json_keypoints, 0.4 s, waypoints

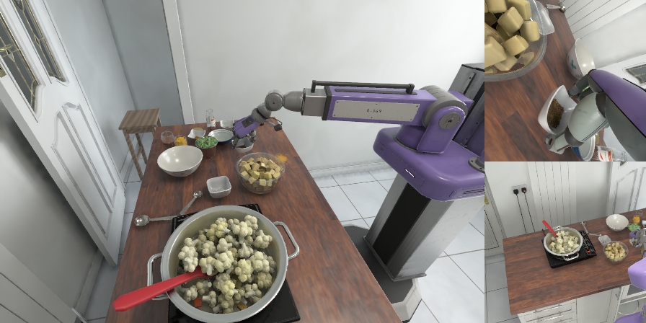R 675 -198 992, 9 -33 -94, 96 27 0, 42, tips 16 1 122, 16 83 123, 7 32 70, -8 28 65, -17 31 57. Camera 800 614 1522, -12 -79 -60, -99 16 -1
{"arm": {"points": [664.4, -158.1, 1104.8, 645.6, -206.1, 992.1, 705.1, -189.7, 992.1], "thumb": [15.6, 0.9, 122.2], "index": [15.5, 83.2, 122.7], "middle": [6.7, 31.9, 70.5], "ring": [-7.8, 28.0, 65.3], "little": [-16.7, 30.5, 56.8]}}

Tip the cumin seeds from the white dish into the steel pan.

{"arm": {"points": [678.9, -91.3, 1178.1, 666.9, -137.3, 1065.4, 712.0, -125.4, 1065.4], "thumb": [16.3, 24.5, 120.2], "index": [17.3, 59.5, 120.7], "middle": [6.7, 31.7, 71.0], "ring": [-8.0, 28.3, 64.4], "little": [-16.3, 30.4, 58.2]}}
